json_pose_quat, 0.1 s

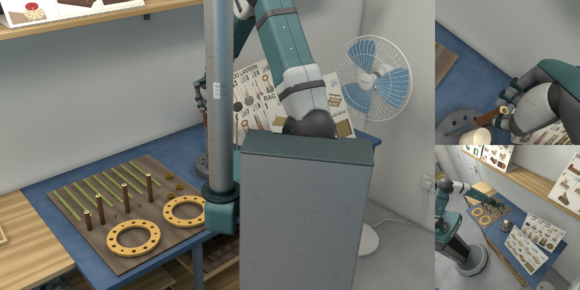R 523 365 1125, 4 -3 -100, 76 65 1, 7, tips 15 33 125, 24 55 126, 7 55 126. Base. Camera -846 -12 1764, 85 21 -48, 23 -97 -2
{"arm": {"position": [0.523, 0.365, 1.125], "rotation": [0.025, 0.418, 0.908, -0.005], "gripper": 0.007, "thumb": [0.015, 0.033, 0.125], "index": [0.024, 0.055, 0.126], "middle": [0.007, 0.055, 0.126]}, "base": [0.000, 0.000, 0.000]}

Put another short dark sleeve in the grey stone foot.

{"arm": {"position": [0.521, 0.365, 1.111], "rotation": [0.067, 0.365, 0.929, -0.011], "gripper": 0.000, "thumb": [0.015, 0.038, 0.124], "index": [0.023, 0.052, 0.125], "middle": [0.007, 0.051, 0.124]}}
